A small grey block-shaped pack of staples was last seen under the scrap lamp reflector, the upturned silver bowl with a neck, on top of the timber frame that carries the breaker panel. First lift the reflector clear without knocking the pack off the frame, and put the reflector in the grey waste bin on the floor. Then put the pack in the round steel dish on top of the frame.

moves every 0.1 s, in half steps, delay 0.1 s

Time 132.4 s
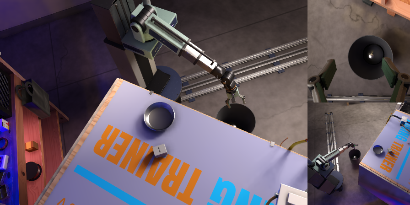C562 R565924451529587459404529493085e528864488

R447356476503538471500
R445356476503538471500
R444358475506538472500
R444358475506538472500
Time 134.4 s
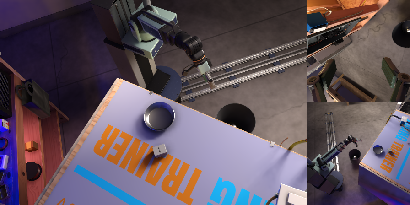C562 R518813430532580450482557580085e486775477

R431368457513544477500
R429370453513544477500
R427372450511544478500
R424376444511544478500
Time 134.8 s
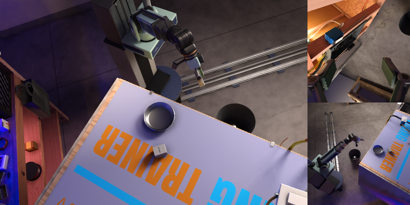C562 R507792424530580449508552585085e478757471

R422380439510546477500
R420386431510546477500
R419392425509546478500
R419400416508546476500
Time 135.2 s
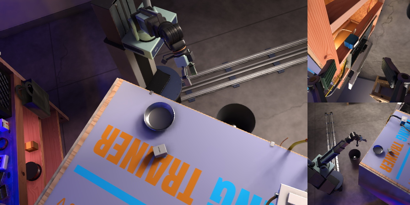C562 R495773414528580446535543583085e470741462

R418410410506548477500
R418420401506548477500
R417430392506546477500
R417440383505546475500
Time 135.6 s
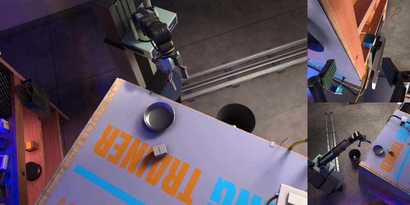C562 R482759400524579443560534572085e462729449

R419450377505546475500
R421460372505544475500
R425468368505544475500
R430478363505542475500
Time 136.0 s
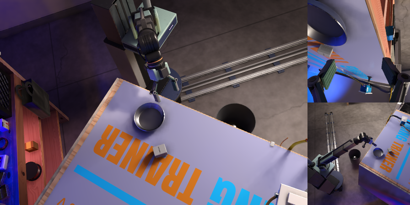C562 R469751381520578440580522556085e453722431

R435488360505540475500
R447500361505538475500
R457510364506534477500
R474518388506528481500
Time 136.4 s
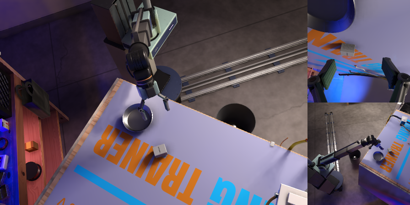C562 R459749359518577439592508537085e446720411

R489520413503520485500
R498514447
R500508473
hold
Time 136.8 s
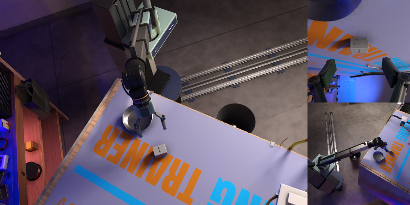C562 R457752345517577439596500527085e445722401

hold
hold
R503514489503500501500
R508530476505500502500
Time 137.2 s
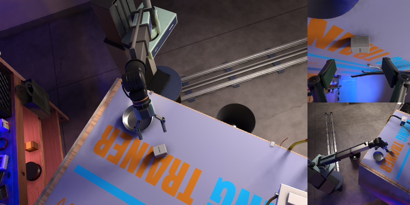C562 R457752344517577439596500527085e445722400

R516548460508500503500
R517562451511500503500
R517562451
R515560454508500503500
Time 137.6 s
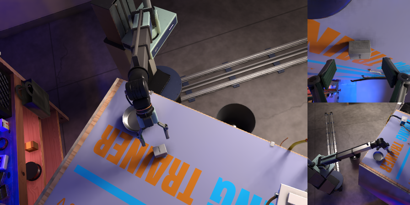C562 R460761338516580442596500527085e448727392

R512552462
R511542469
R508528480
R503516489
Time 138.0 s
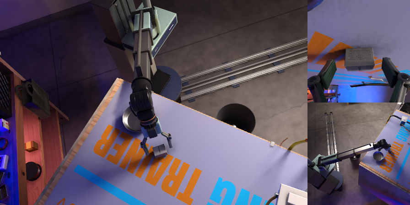C562 R462768332516581444596500527085e450733386

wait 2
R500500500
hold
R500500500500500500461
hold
